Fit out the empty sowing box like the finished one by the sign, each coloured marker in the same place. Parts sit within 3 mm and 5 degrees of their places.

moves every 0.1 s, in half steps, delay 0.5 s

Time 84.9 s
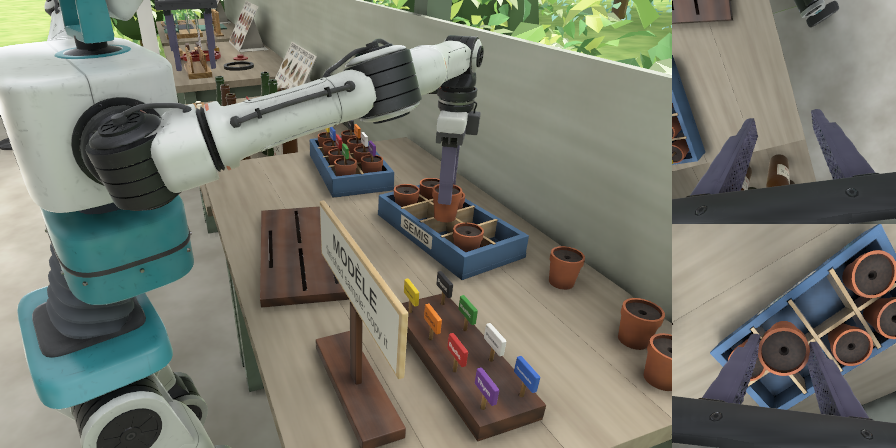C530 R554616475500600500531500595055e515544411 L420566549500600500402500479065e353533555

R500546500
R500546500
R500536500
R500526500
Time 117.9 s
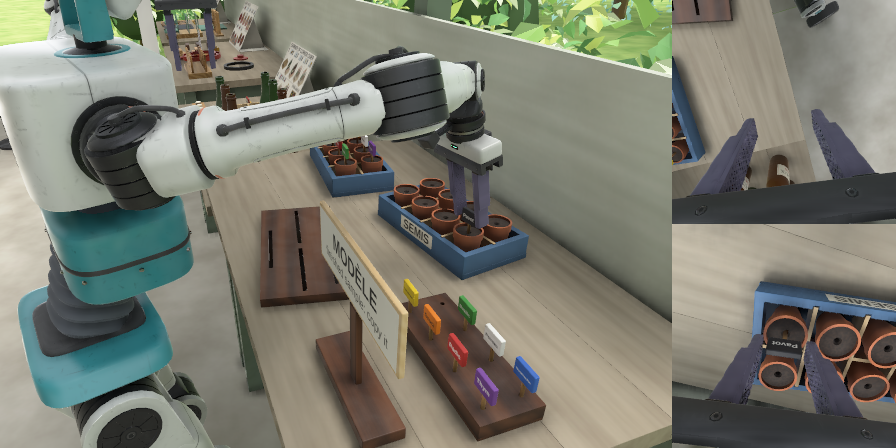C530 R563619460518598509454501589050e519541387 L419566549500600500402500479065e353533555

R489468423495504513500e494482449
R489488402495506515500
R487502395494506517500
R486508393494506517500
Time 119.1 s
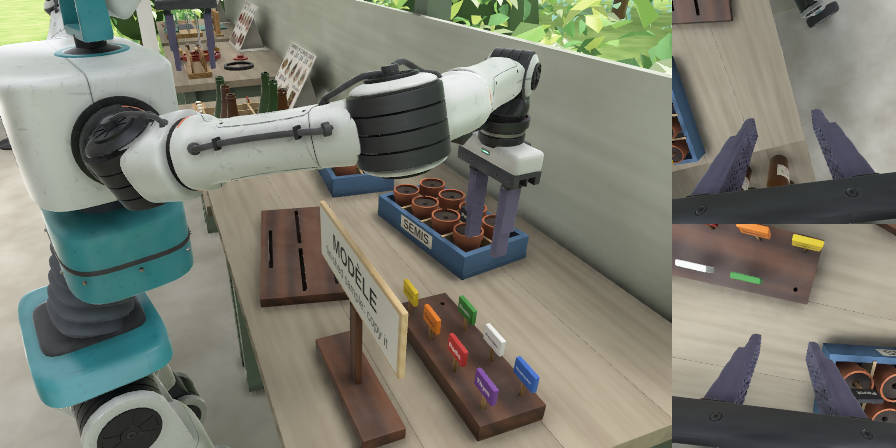C530 R557611415497600500462499593054e513540356 L419566549500600500402500479065e353533555

R492524447494504511500
R497518473
hold
hold
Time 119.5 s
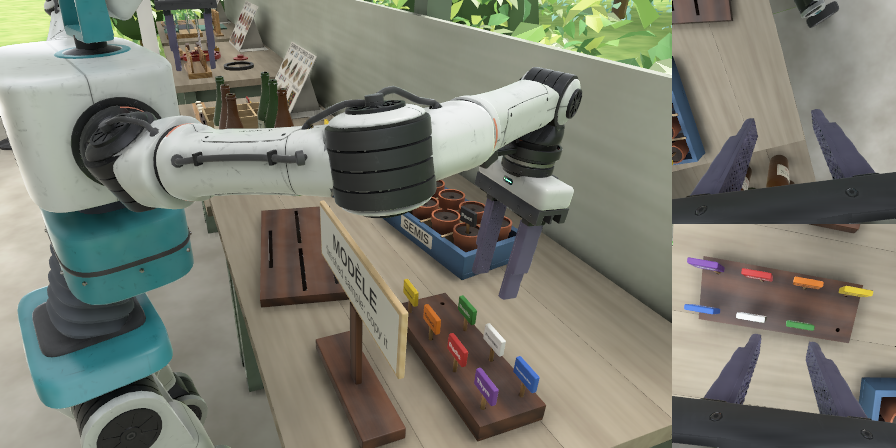C530 R554613392485599496467499594054e508544345 L419566549500600500402500479065e353533555

hold
R500524500
R501546501500498500500
R503550500
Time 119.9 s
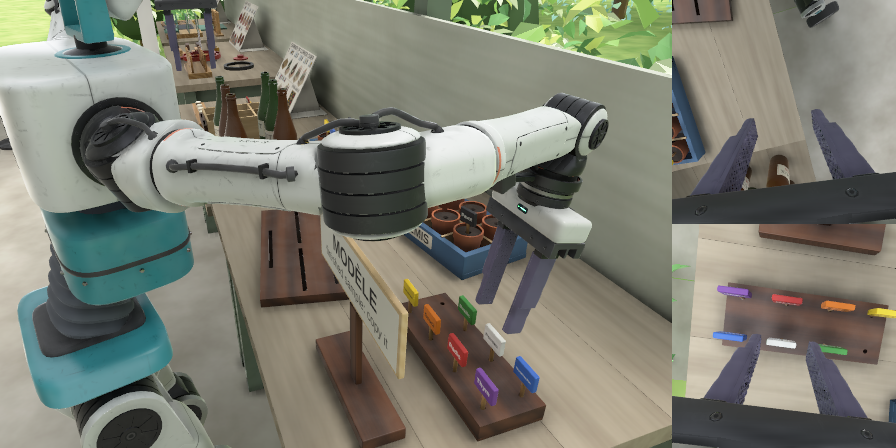C530 R553616385480598494468499595054e507546343 L420566549500600500402500479065e353533555

R501540501500500500460
R500526500499500499460
R500512500499500499460
R500502500501500499460
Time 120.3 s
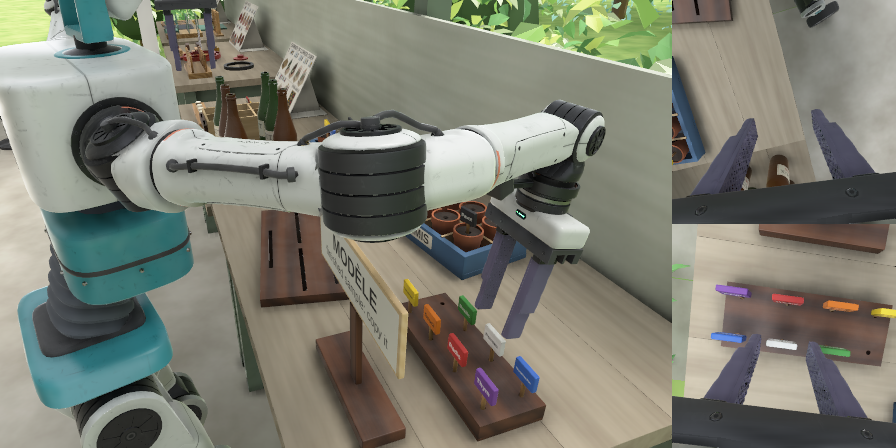C530 R553622385480598493468500595054e507547344 L419566549500600500402500479065e353533555

R500502500501500499490
R500502500500500500490
R500502500500500500490
hold
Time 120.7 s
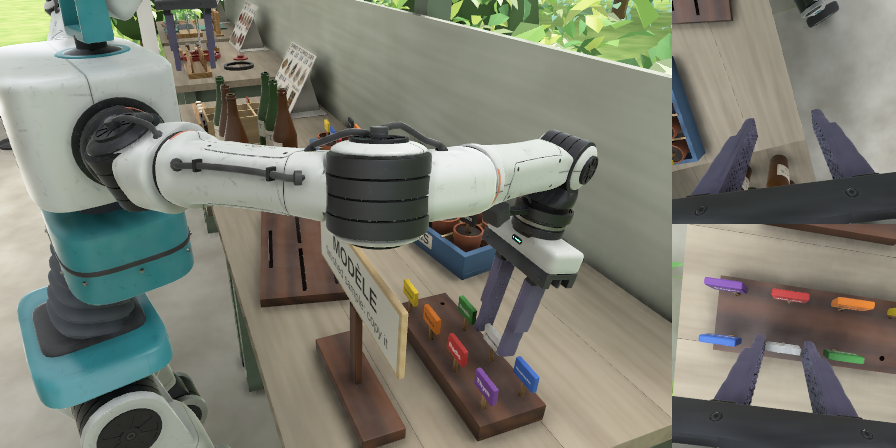C530 R553627385480598493468501595039e508549344 L419566549500600500402500479065e353533555

hold
hold
R500470500
R501438501500502500500
R498432504500516500500e496478498
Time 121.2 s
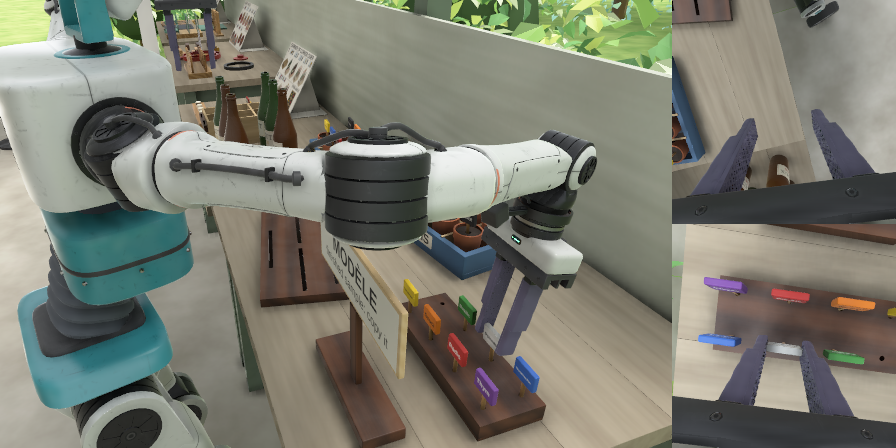C530 R553627385481598493467500595039e508549344 L419566549500600500402500479065e353533555

R498444507501530501500
R498450515501536501500
R498452521499538501500
R497454530500538500500
R497460538500536500500
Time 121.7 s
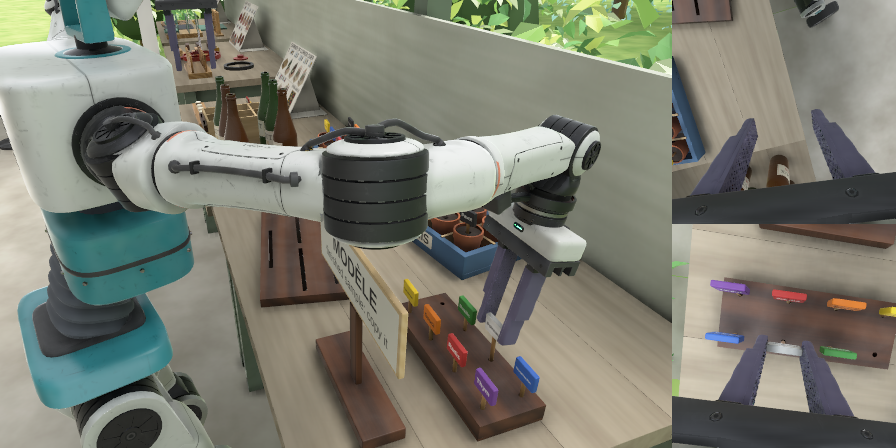C530 R554619385481598494470500595039e507546343 L419566549500600500402500479065e353533555

R497466544500536500500
R495468545500538500500
R495474548503538500500
R495478551503536500500e505484514
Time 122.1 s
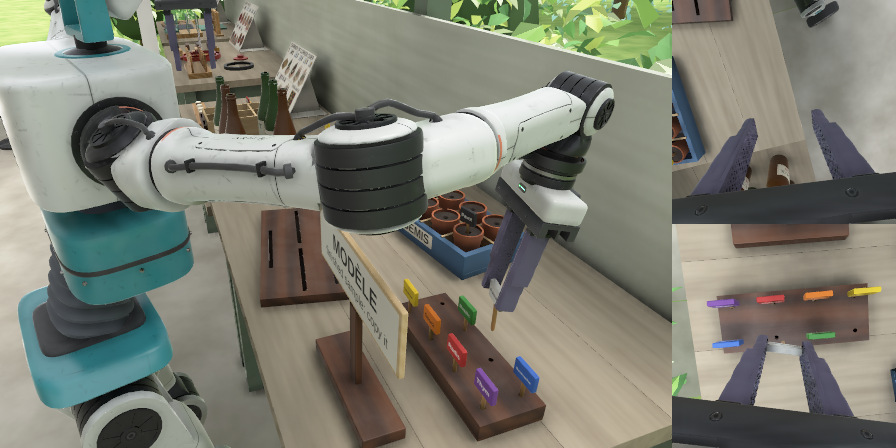C530 R553608389480598499498500600039e507543344 L420566549500600500402500479065e353533555

R496482552500536500500e505482517
R498484554500538500500e505486517
R498486554503538500500e504486516
R495488554503536500500e504486516
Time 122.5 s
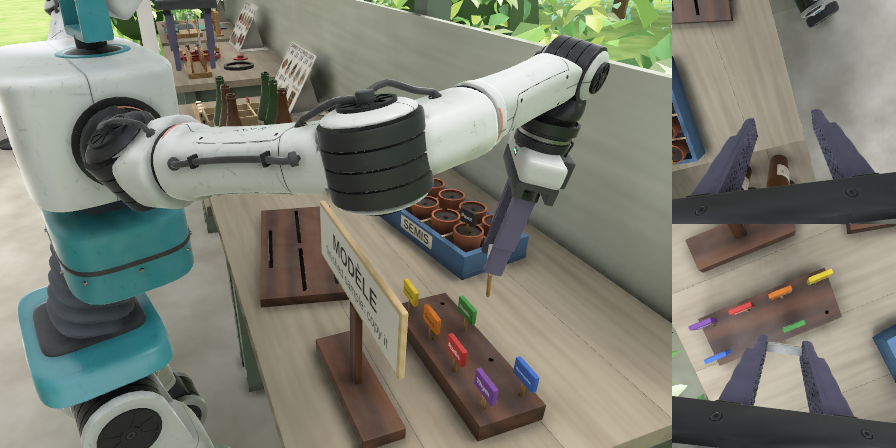C530 R552600399481598505526500596039e508540347 L419566549500600500402500479065e353533555

R496490555501536499500
R496494555501538499500
R496494555500538500500
R498494554501538501500
